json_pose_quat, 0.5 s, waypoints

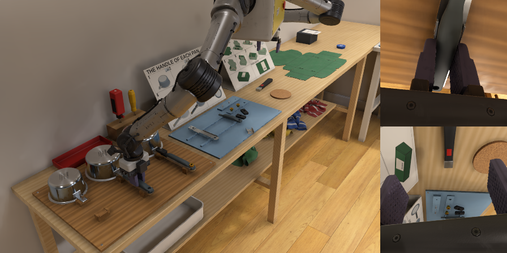R 29 -464 182, 1 14 -99, -100 6 0, 94. L 268 625 43, -1 0 -100, -34 -94 0, 20. Base. Camera -321 1497 865, 34 -79 -51, -93 -37 -4
{"right": {"position": [0.029, -0.464, 0.182], "rotation": [0.051, -0.685, 0.725, 0.047], "gripper": 0.094}, "left": {"position": [0.268, 0.625, 0.043], "rotation": [0.000, -0.985, 0.171, 0.003], "gripper": 0.020}, "base": [0.000, 0.000, 0.000]}

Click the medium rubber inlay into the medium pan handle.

{"left": {"position": [0.268, 0.625, 0.044], "gripper": 0.035}}
